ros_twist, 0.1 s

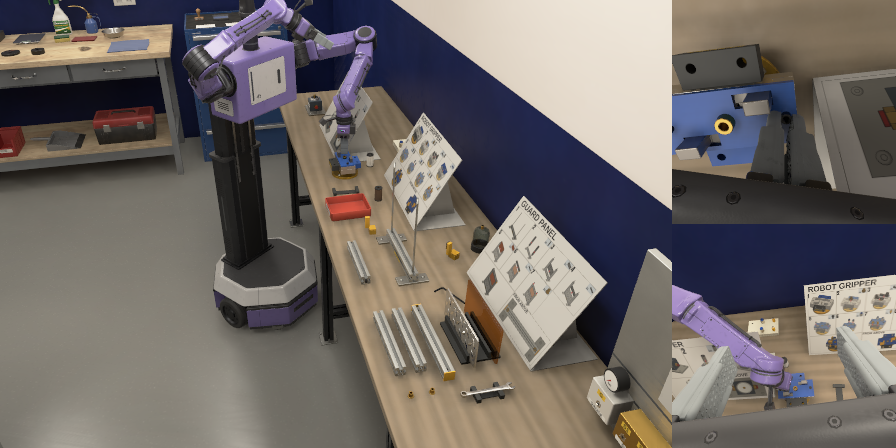R 389 49 559, 47 67 -57, 82 -57 0, 94. L 379 167 82, 0 0 -100, -55 83 0, 8. Base. Camera 1741 -1558 1138, -53 65 -54, 78 63 -2

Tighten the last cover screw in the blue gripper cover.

right_twist: {linear: {x: 0.000, y: 0.000, z: 0.000}, angular: {x: 0.00, y: 0.00, z: 0.00}}
right_gripper: {position: 0.094}
left_twist: {linear: {x: -0.012, y: 0.014, z: 0.000}, angular: {x: 0.00, y: 0.01, z: 1.76}}
left_gripper: {position: 0.023}
cmd_vel: {linear: {x: 0.000, y: 0.000}, angular: {z: 0.00}}
